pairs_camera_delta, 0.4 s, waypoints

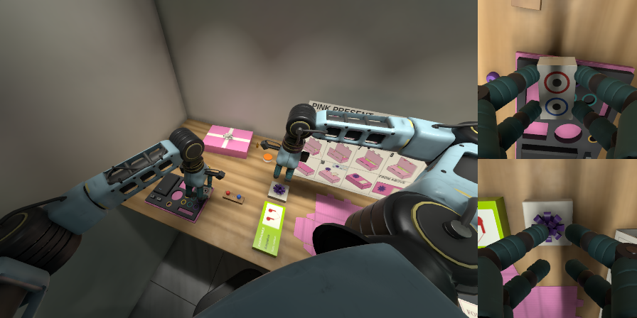R 152 52 561, -1 66 75, 36 -70 62, 13, tips 19 -15 131, 19 14 131, -19 15 131, -19 -15 131. L -130 109 565, 0 66 75, -23 73 -64, 26, tips 19 21 130, 19 -22 131, -19 -22 131, -19 21 131. Base. Head -29 49. Camera 565, 0 -66 -75

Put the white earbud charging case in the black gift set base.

R: position x=+0 y=+0 z=+0 grip=-1 thumb thumb_x=+0 thumb_y=+1 thumb_z=+0 index index_x=+0 index_y=-1 index_z=+0 middle middle_x=+0 middle_y=+0 middle_z=+0 ring ring_x=+0 ring_y=+0 ring_z=+0 | L: position x=-25 y=-12 z=+33 rotation rx=+0.4 ry=+4.9 rz=+5.6 grip=-15 thumb thumb_x=+0 thumb_y=-10 thumb_z=-4 index index_x=+0 index_y=+18 index_z=-6 middle middle_x=+0 middle_y=+18 middle_z=-6 ring ring_x=+0 ring_y=-19 ring_z=-7 | base forward=+0 left=+0 turn_left=+0.0
